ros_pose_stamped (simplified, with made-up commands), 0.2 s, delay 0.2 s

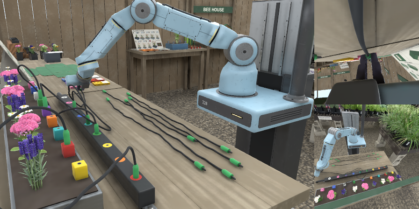R 576 -489 29, 0 -69 -72, 100 -1 1, 10. Base. Camera 886 800 352, -47 -83 -30, -87 49 0
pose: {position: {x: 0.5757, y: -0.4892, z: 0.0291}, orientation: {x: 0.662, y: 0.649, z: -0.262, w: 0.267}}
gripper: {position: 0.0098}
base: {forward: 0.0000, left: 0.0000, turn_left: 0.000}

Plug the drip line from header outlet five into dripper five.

pose: {position: {x: 0.5819, y: -0.4566, z: 0.1343}, orientation: {x: 0.727, y: 0.616, z: -0.228, w: 0.201}}
gripper: {position: 0.0001}
